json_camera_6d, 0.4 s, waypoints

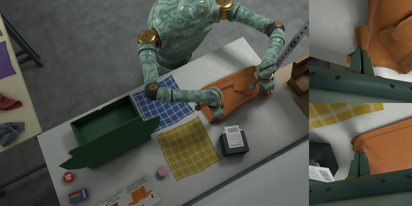R 336 73 1417, 27 51 82, -33 -75 57, 2. L 586 -69 1410, 25 48 84, -36 -76 54, 4. Base. Camera 2210, -5 -37 -93
{"right": {"position": [0.336, 0.073, 1.417], "rotation": [-0.907, 0.420, 0.038, -0.325, -0.752, 0.573], "gripper": 0.002}, "left": {"position": [0.586, -0.069, 1.410], "rotation": [-0.898, 0.439, 0.015, -0.364, -0.762, 0.535], "gripper": 0.004}, "base": [0.000, 0.000, 0.000]}

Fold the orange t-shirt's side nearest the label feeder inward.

{"right": {"position": [0.330, 0.061, 1.420], "rotation": [-0.837, 0.544, -0.064, -0.465, -0.643, 0.609], "gripper": 0.000}, "left": {"position": [0.574, -0.093, 1.418], "rotation": [-0.861, 0.504, -0.059, -0.442, -0.688, 0.575], "gripper": 0.006}, "base": [0.000, 0.000, 0.000]}
